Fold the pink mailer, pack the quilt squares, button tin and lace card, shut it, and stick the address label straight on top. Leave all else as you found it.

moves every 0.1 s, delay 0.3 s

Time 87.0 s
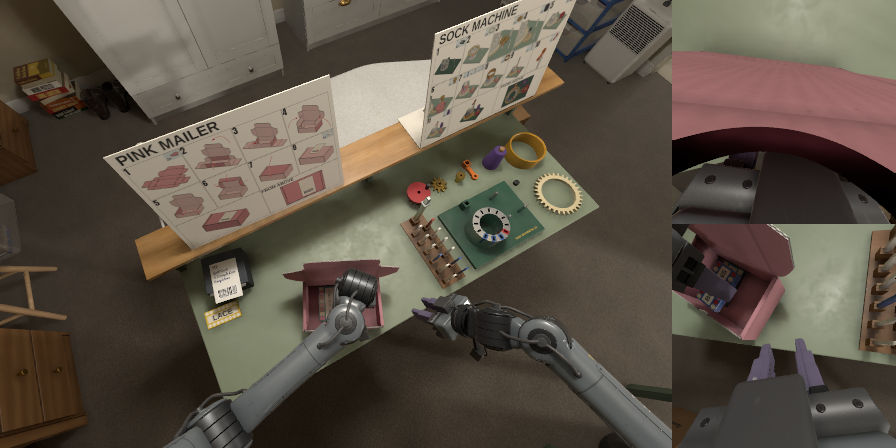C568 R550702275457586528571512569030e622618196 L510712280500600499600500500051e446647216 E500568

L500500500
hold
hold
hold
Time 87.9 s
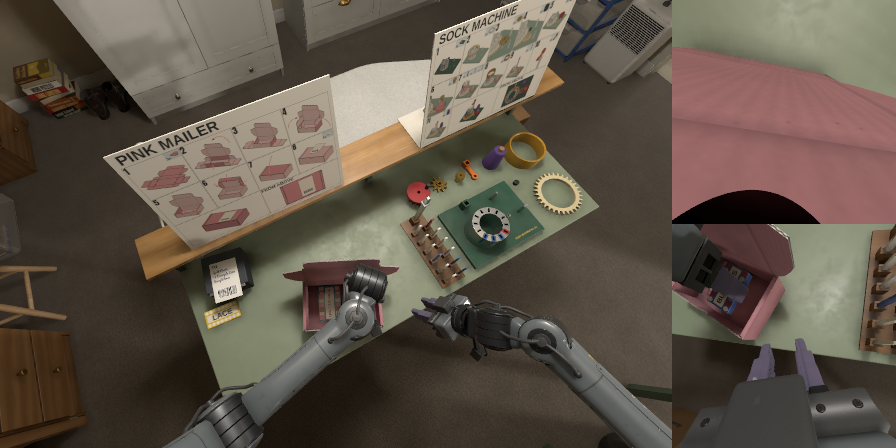C568 R550702274457586528571513569030e622618196 L512712281500600500600500504051e450646219 E500568

L500525503e504499503
L499533504
L498534506
L500528504
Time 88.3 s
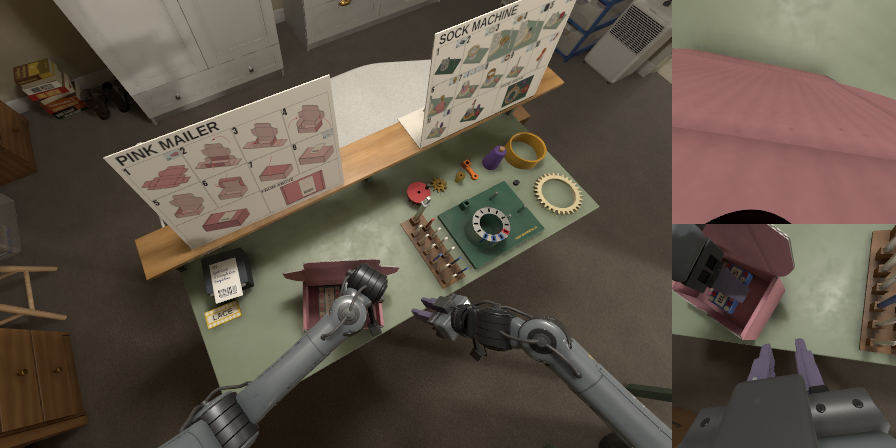C568 R550702274457586528571513569030e622618196 L513715282500600500600500504051e449646220 E500568

L500518501
L500510500
L500506500500500500511e498500505
L500504501
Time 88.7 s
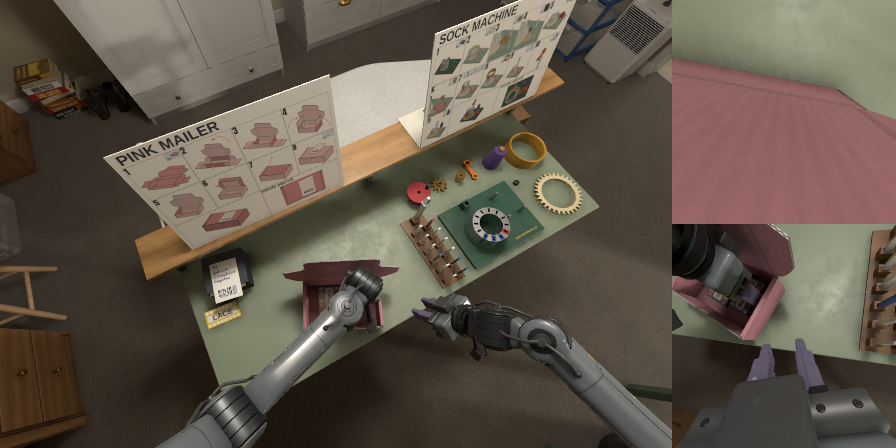C568 R550702275457586528571513569030e622618196 L512729284500600500600500504051e453645222 E500568

hold
hold
hold
hold
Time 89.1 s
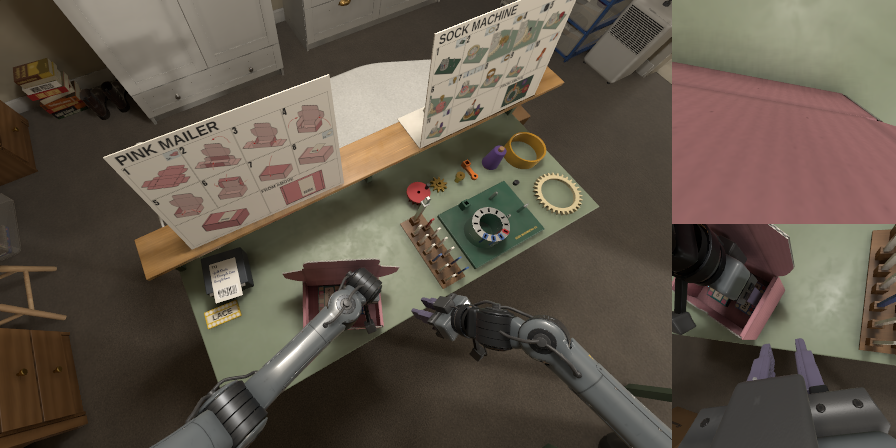C568 R550702275457586528571513569030e622618196 L512731284500600500600500504051e452645223 E500568

hold
hold
L500478497
L500456495
L496453495500501500500
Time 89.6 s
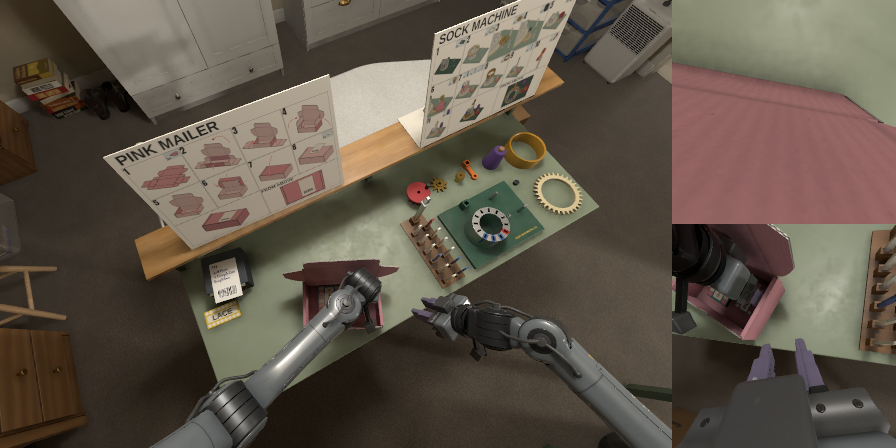C568 R550702274457586528571513569030e622618196 L512731284500600500600500504062e452645223 E500568

L491460495500503500500
L476473495500508501500
L461487494499513501500
L451496494499516500500
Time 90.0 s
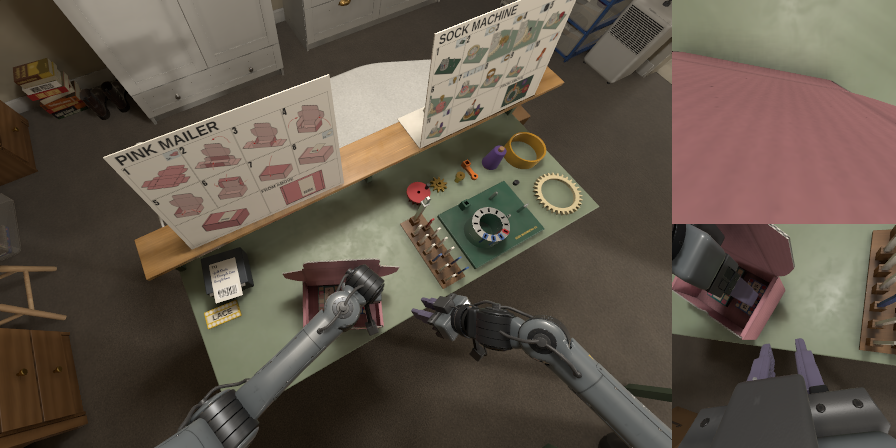C568 R550702274457586528571513569030e622618196 L511714282501600500600499503062e446647218 E500568

L448500495500518500500
L447501495500518500500
L447502495500518501500
L447502495500518501500
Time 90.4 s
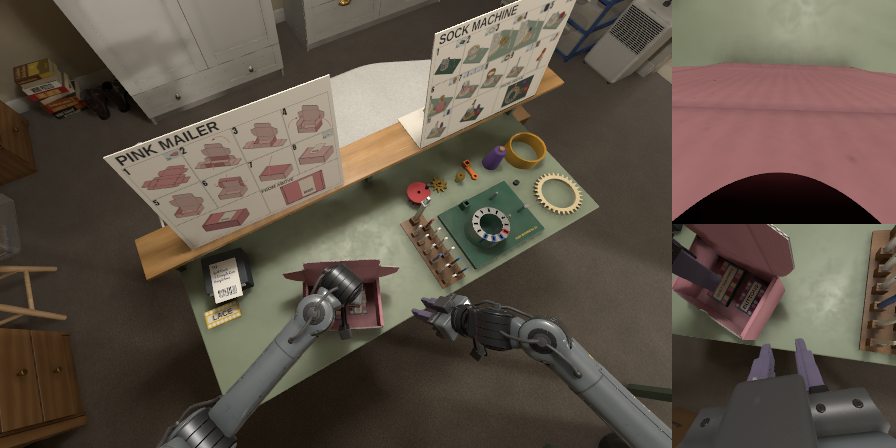C568 R550702274457586528571513569030e622618196 L493709279501600500598499483062e435649208 E500568

L447502495500517500500
L448502495500517500500
L448502495500518501500
L448501495500518501500
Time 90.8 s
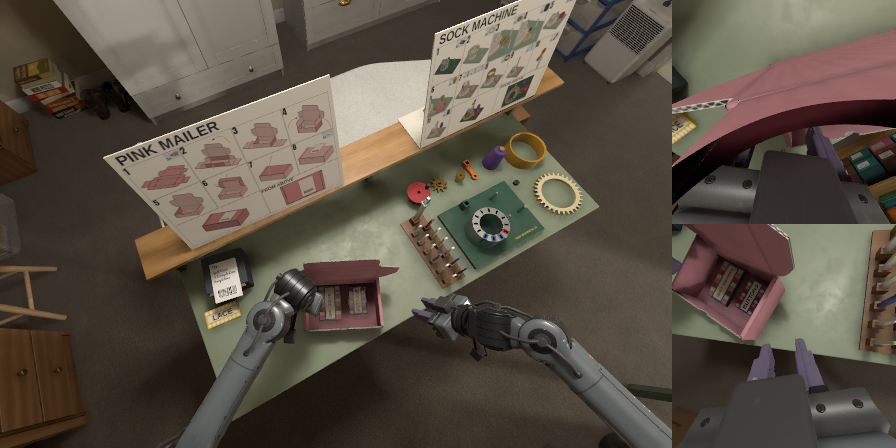C568 R550702275457586528571513569030e622618196 L469709278500600500590500456062e430648195 E500568

L448501495500517500500
L448502496500517500500
L448502496500518501500
L447501495500518501500
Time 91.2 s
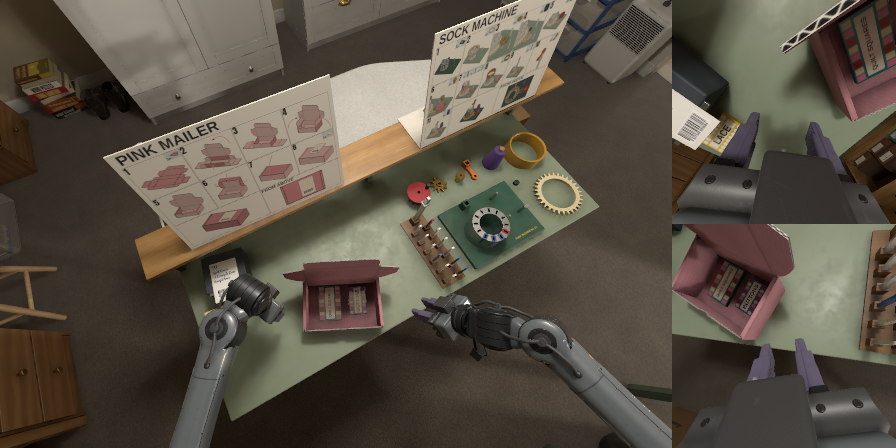C568 R550702275457586528571513569030e622618196 L449710276500600500576500436062e432647188 E500568

L448502495500517500500
L452504496500516500500
L458508496500514501500
L473519498500509501500
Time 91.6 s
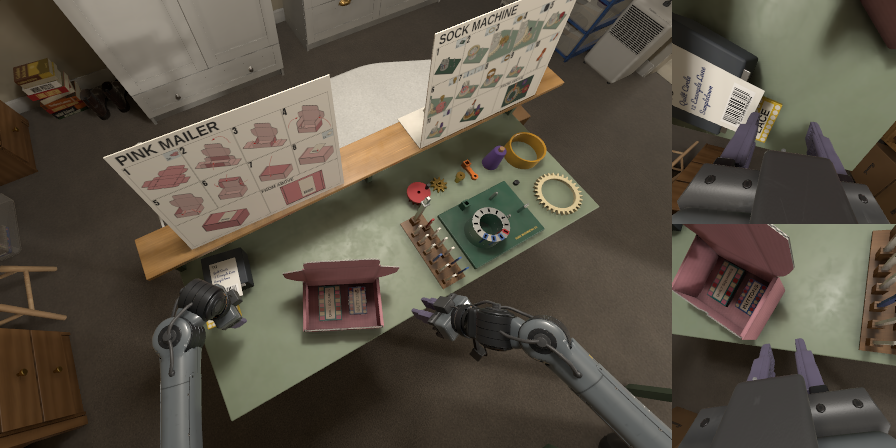C568 R550702274457586528571513569030e622618196 L422711273500600500553500415062e441647190 E500568

L487526499500504501500
L496518499
L499506499500500500500
hold
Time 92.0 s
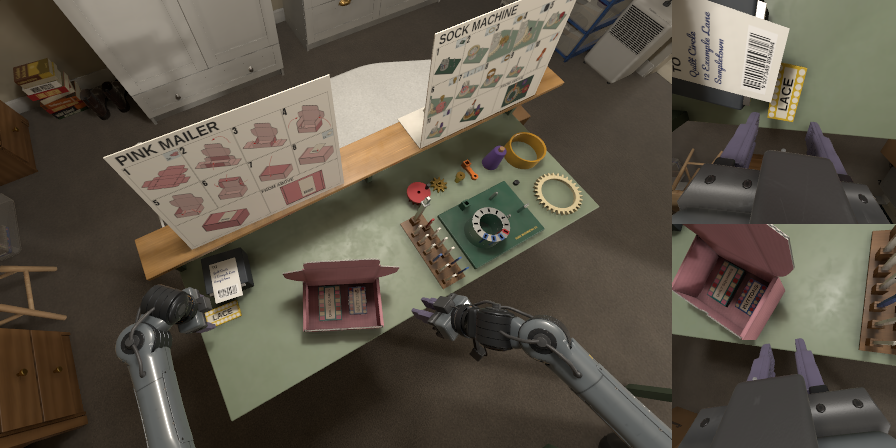C568 R550702275457586528571513569030e622618196 L408716272500600500538500407062e437647193 E500568

hold
L500508500
L501517500
L500519499
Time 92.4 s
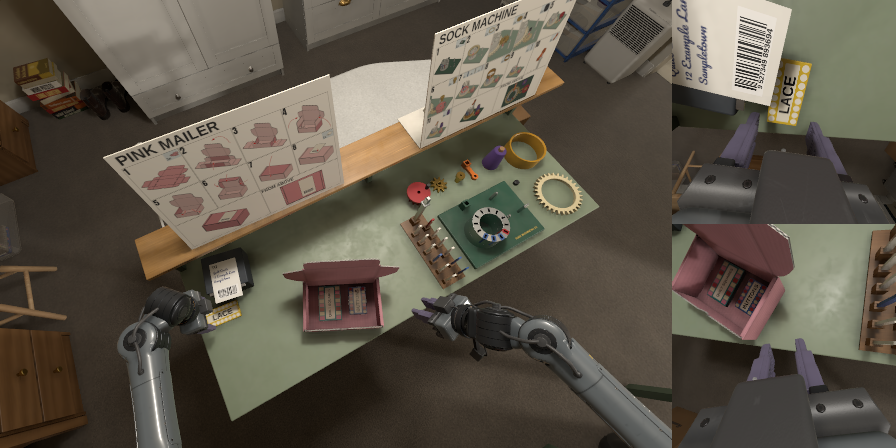C568 R550702275457586528571513569030e622618196 L407720272500600500537500407062e432647192 E500568

L500518499
L500515499
L501511500
L500508500
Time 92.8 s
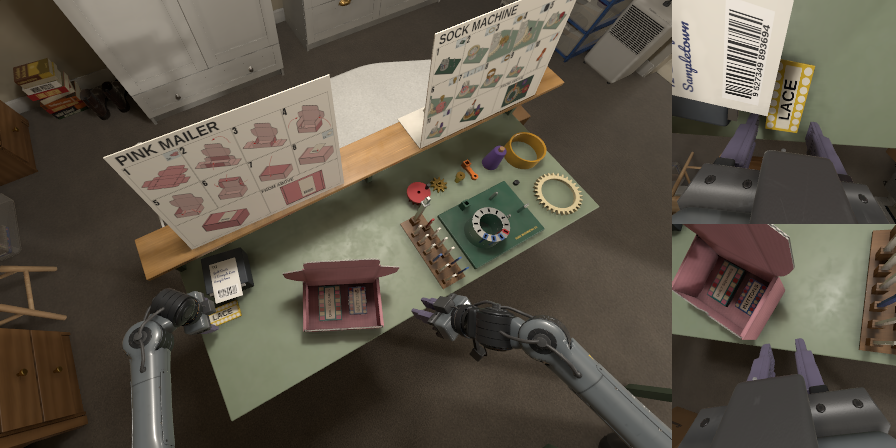C568 R550702274457586528571513569030e622618196 L407726272500600500537500407062e427647191 E500568

L500505500
hold
hold
L500500500500500500481
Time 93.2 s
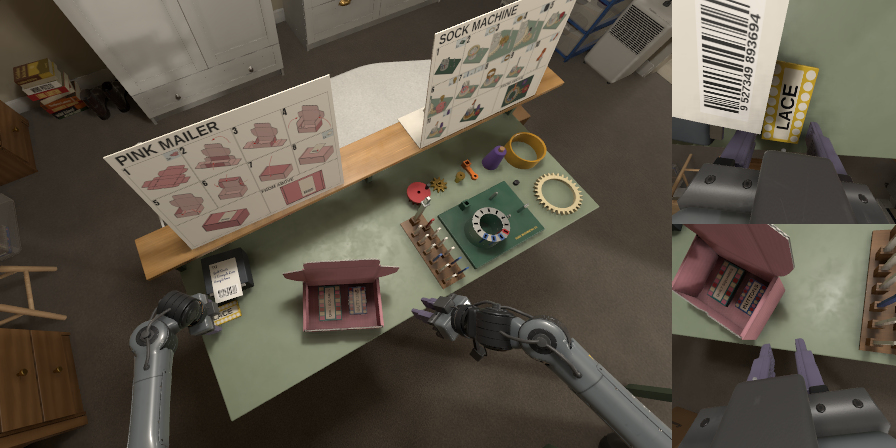C568 R550702275457586528571513569030e622618196 L407732272500600500537500407062e422646191 E500568

hold
hold
hold
hold
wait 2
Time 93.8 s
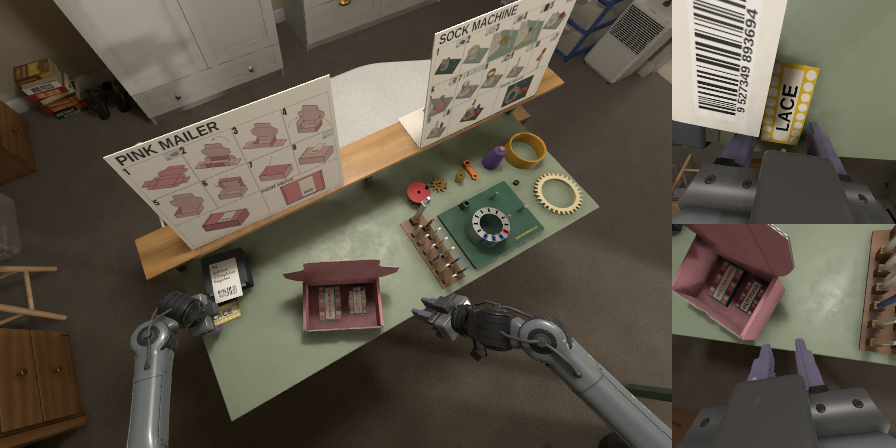C568 R550702274457586528571513569030e622618196 L407732271500600500537500407051e422646191 E500568

hold
L503487493500500500492
L506473485
L506467484
L505465488
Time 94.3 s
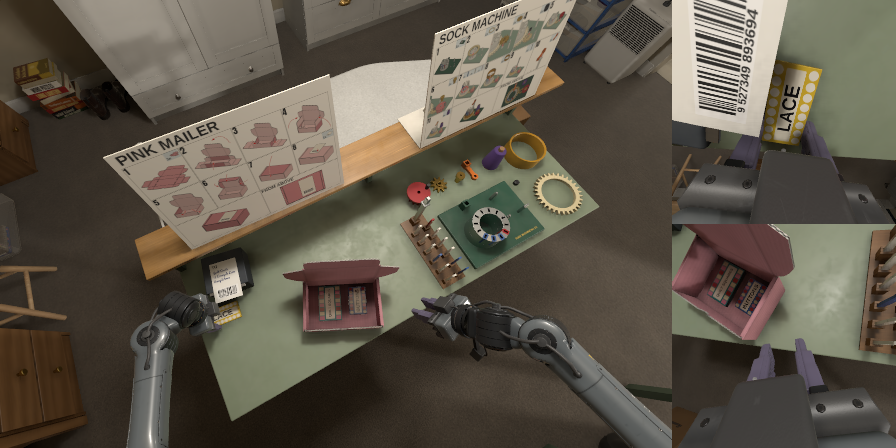C568 R550702275457586528571513569030e622618196 L407731271500600500537500407049e422646191 E500568

L512469493499496500500
L522477497499491500500
L534487501500486500500
L543495504500481500500
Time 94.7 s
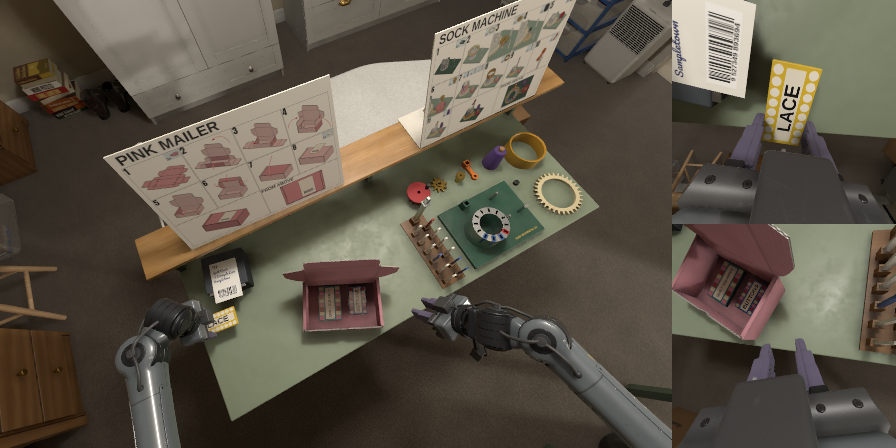C568 R550702275457586528571513569030e622618196 L410717265500600500538500408049e435646186 E500568

L548499505500479500500
L550500506500479500500
L550500505500479499500
L550500506500479499500
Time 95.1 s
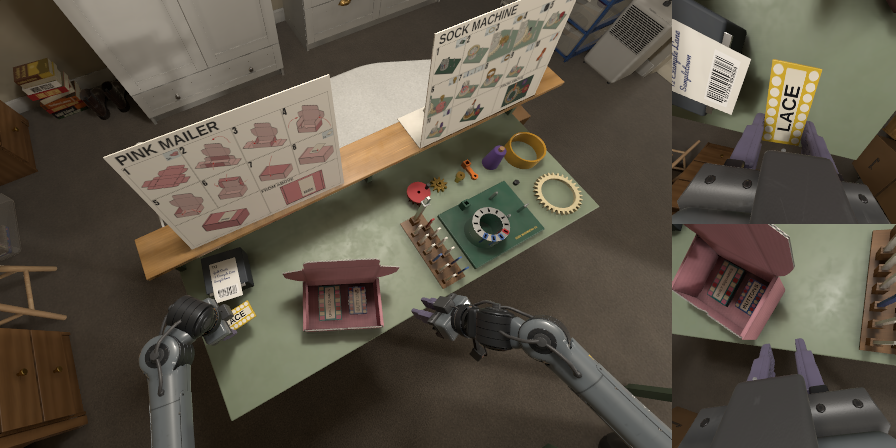C568 R550702274457586528571513569030e622618196 L429712266499600500563500422049e437644180 E500568

L550500506500479499500
L549500505501479500500
L550500505501479500500
L550500505500479499500
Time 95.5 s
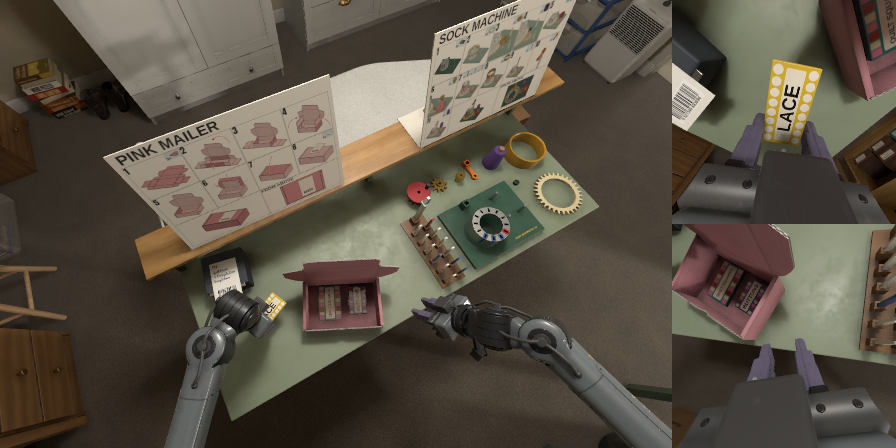C568 R550702275457586528571513569030e622618196 L451712268500600499584500446049e428645183 E500568

L551500506500478499500
L550500506500478500500
L549499506500479500500
L546499505500481499500
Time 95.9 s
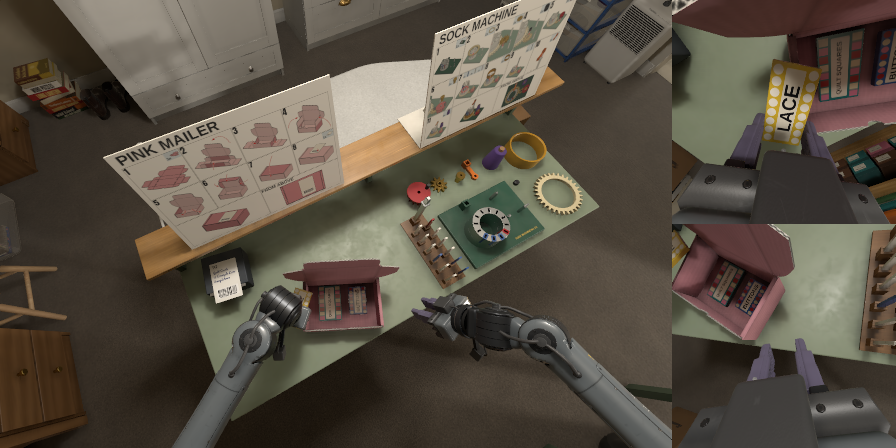C568 R550702275457586528571513569030e622618196 L471712270500600500596500473049e425647191 E500568

L528500503500488499500
L509500501
hold
hold
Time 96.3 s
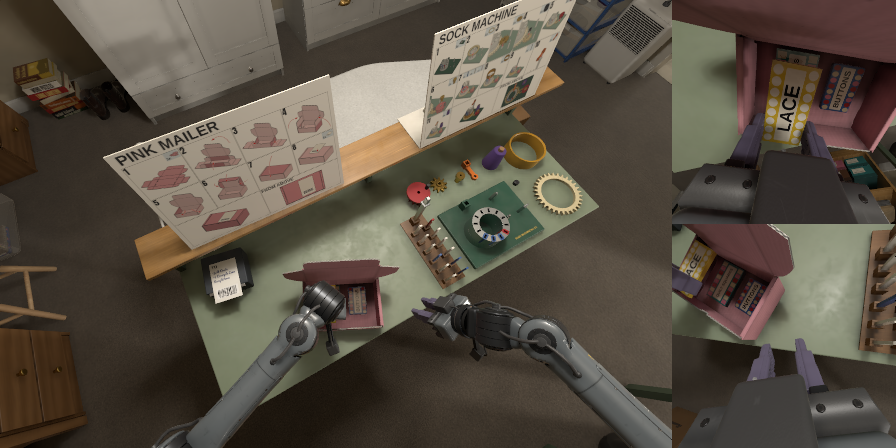C568 R550702275457586528571512569030e622618196 L492712272500600500600500504049e432649205 E500568

L500513502
L500526505
L500529506
L500527505
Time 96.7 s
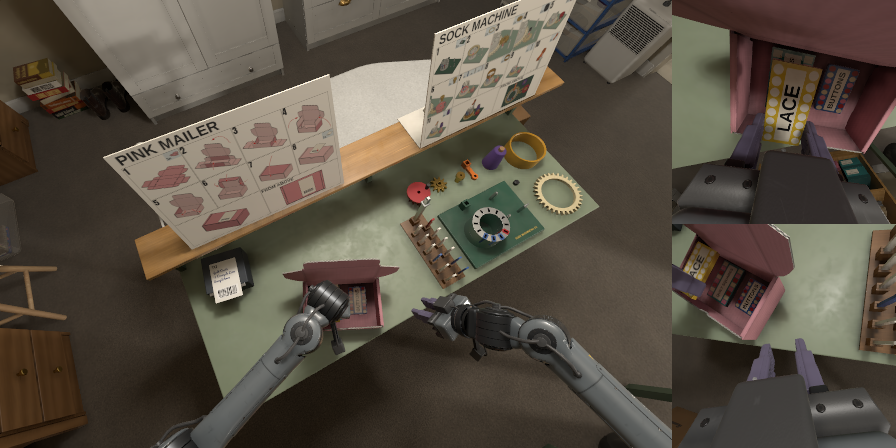C568 R550702274457586528571513569030e622618196 L492714273500600500600500505049e433649205 E500568

L499521503
L500514501
L501508500
L500505500500500500511
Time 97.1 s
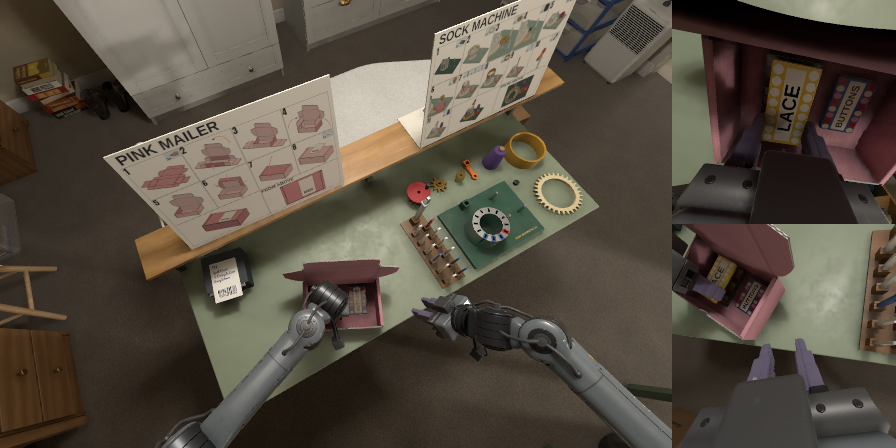C568 R550702275457586528571513569030e622618196 L492726275500600499600500504049e436649207 E500568

hold
hold
hold
hold
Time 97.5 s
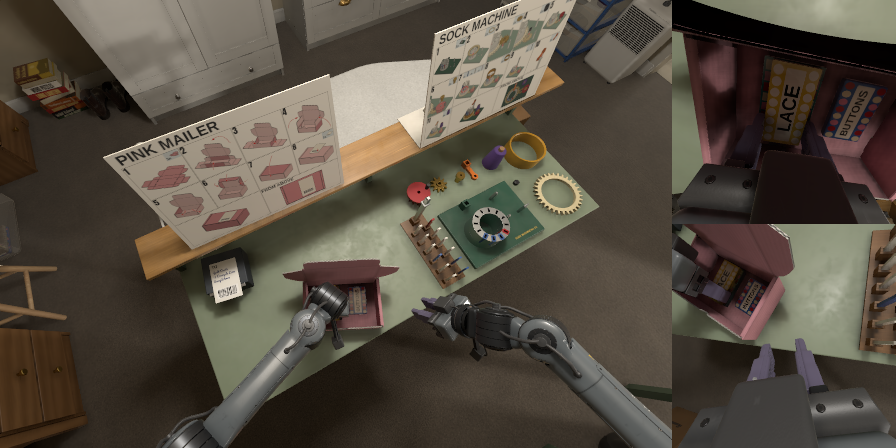C568 R550702274457586528571513569030e622618196 L492729275500600500600500504049e437649208 E500568

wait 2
R499497504500495502500 L500479497
R498495508501490503500 L500458495501501500490
R498494510501489504500 L496457496503503497500
R498494509501489504500 L489466497504505494482
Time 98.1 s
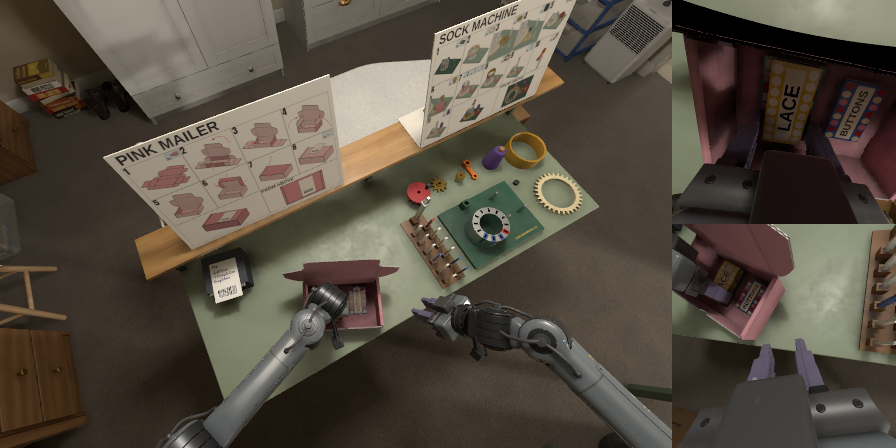C568 R550702274457586527570513570030e622618196 L492727275500600499600500505060e437649208 E500568

R498494509501489504500 L482479499507509490500
R498495509501490504500 L478489502511513487483
R498495508500491503500 L475495503513514486500e523488447
R499495507500491503500 L475498503512513486500
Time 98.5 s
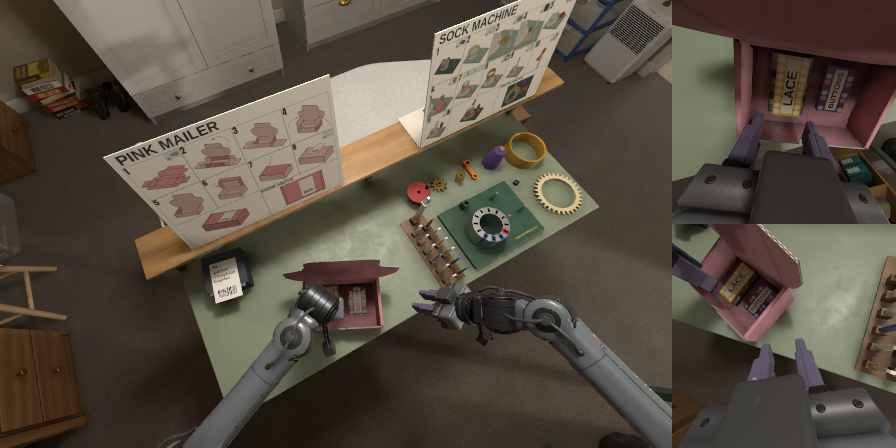C568 R549699279448583521556515581030e622618203 L489710273507600505600493498045e431648200 E500568

R499496506501493502500 L480499501509509490500e540488476
R500498502 L491500499504504496500e506497494
Le482504504
R500500501 Le476506507
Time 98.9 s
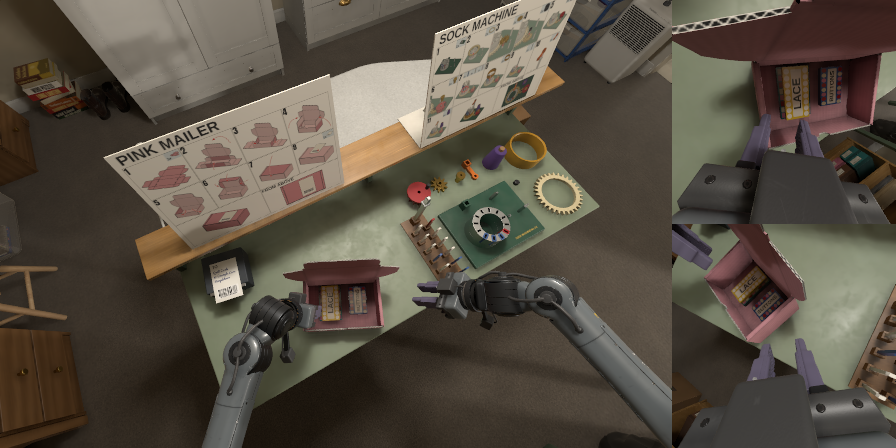C568 R549697283441580513543517589030e621619210 L478708274532593519593473474035e446642177 E500568

R501499502500498501500 L496500501502503498500e486504506
R499497505500494502500 L485498503508510492500e498502506
R498495508501491503500 L476494505511517488497e496504513
R497494510502489504500 L474490506511521489500e481507523
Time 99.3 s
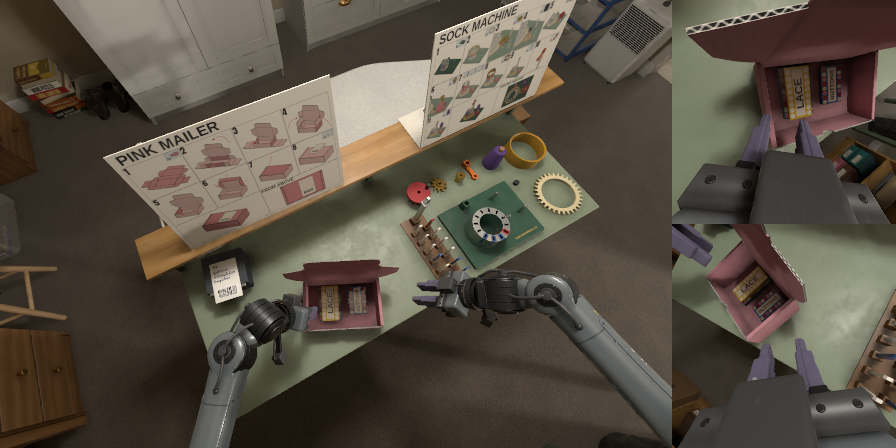C568 R549696283440579512541517590030e622619211 L476708274534592520592473471035e438644179 E500568

R497494511502489503503 L477487508511523492500e457507528
R496493511502490502500 L478485510510525495500e436502532
R495493511503490502500 L478483511510526497500e429494535
R495492513504490502500 L479482512510526497500e431487536
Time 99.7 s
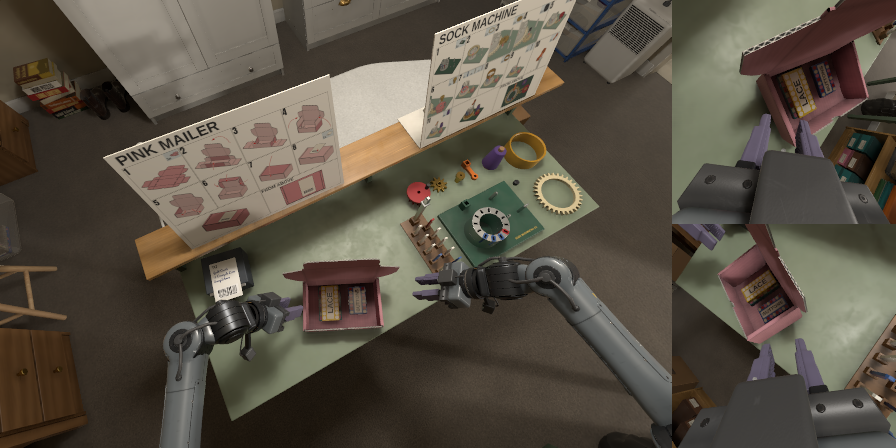C568 R548694286435576506528517595030e620619217 L467705277552582523577467445032e435646184 E500568

R494492513505490501500 L482483513511526497500e438482538
R492492513505490500500 L485482516512525498500e446478541
R491492514506490500500 L493481521512525499500e457476545
R491491515506491500500e496494520 L505479530514524500500e470477550
